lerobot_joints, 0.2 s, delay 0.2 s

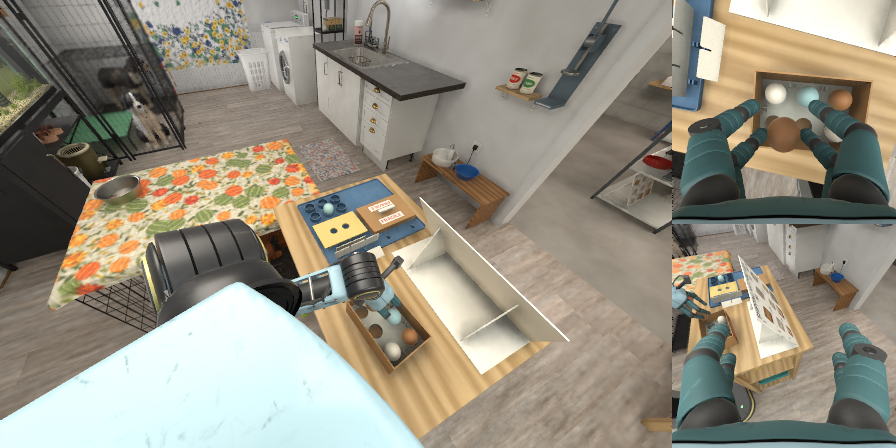R joints 12 41 22 113 -87 90 -127, 476 -287 391, 47 73 -49, 84 -55 -2, 112, tips 19 -66 131, 19 66 131, -19 66 131, -19 -66 131. L joints -20 21 -19 143 1 -96 118, 338 181 146, 38 0 -92, -1 -100 -1, 50, tips 18 33 131, 19 -33 131, -19 -26 132, -19 26 132. Torso joints 849. Base. Head 52 49. Camera 101 60 706, 41 52 -75, 78 -62 0
{"right_j1.pos": 11.8, "right_j2.pos": 41.0, "right_j3.pos": 22.4, "right_j4.pos": 112.7, "right_j5.pos": -87.1, "right_j6.pos": 90.2, "right_j7.pos": -127.4, "right_grip.pos": 100, "right_thumb_x.pos": 18.6, "right_thumb_y.pos": -65.9, "right_thumb_z.pos": 131.2, "right_index_x.pos": 18.6, "right_index_y.pos": 65.7, "right_index_z.pos": 131.2, "right_middle_x.pos": -18.6, "right_middle_y.pos": 65.7, "right_middle_z.pos": 131.2, "right_ring_x.pos": -18.6, "right_ring_y.pos": -65.7, "right_ring_z.pos": 131.2, "left_j1.pos": -20.3, "left_j2.pos": 21.3, "left_j3.pos": -19.4, "left_j4.pos": 142.7, "left_j5.pos": 1.4, "left_j6.pos": -95.8, "left_j7.pos": 118.1, "left_grip.pos": 45, "left_thumb_x.pos": 18.4, "left_thumb_y.pos": 33.2, "left_thumb_z.pos": 131.4, "left_index_x.pos": 18.6, "left_index_y.pos": -32.9, "left_index_z.pos": 131.3, "left_middle_x.pos": -18.6, "left_middle_y.pos": -26.3, "left_middle_z.pos": 131.8, "left_ring_x.pos": -18.6, "left_ring_y.pos": 26.3, "left_ring_z.pos": 131.7, "t1.pos": 848.6, "forward.pos": 0.0, "left.pos": 0.0, "turn_left.pos": 0.0, "pan.pos": 51.5, "tilt.pos": 48.8}

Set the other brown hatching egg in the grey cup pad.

{"right_j1.pos": 11.8, "right_j2.pos": 40.9, "right_j3.pos": 22.3, "right_j4.pos": 112.7, "right_j5.pos": -87.1, "right_j6.pos": 90.2, "right_j7.pos": -127.4, "right_grip.pos": 100, "right_thumb_x.pos": 18.6, "right_thumb_y.pos": -65.8, "right_thumb_z.pos": 131.2, "right_index_x.pos": 18.6, "right_index_y.pos": 65.7, "right_index_z.pos": 131.2, "right_middle_x.pos": -18.6, "right_middle_y.pos": 65.7, "right_middle_z.pos": 131.2, "right_ring_x.pos": -18.6, "right_ring_y.pos": -65.7, "right_ring_z.pos": 131.2, "left_j1.pos": -20.2, "left_j2.pos": 20.1, "left_j3.pos": -28.3, "left_j4.pos": 142.3, "left_j5.pos": -4.2, "left_j6.pos": -94.6, "left_j7.pos": 119.2, "left_grip.pos": 45, "left_thumb_x.pos": 18.4, "left_thumb_y.pos": 33.4, "left_thumb_z.pos": 131.4, "left_index_x.pos": 18.6, "left_index_y.pos": -33.2, "left_index_z.pos": 131.3, "left_middle_x.pos": -18.6, "left_middle_y.pos": -17.7, "left_middle_z.pos": 129.8, "left_ring_x.pos": -18.6, "left_ring_y.pos": 17.7, "left_ring_z.pos": 129.7, "t1.pos": 848.7, "forward.pos": 0.0, "left.pos": 0.0, "turn_left.pos": 0.0, "pan.pos": 51.5, "tilt.pos": 48.8}
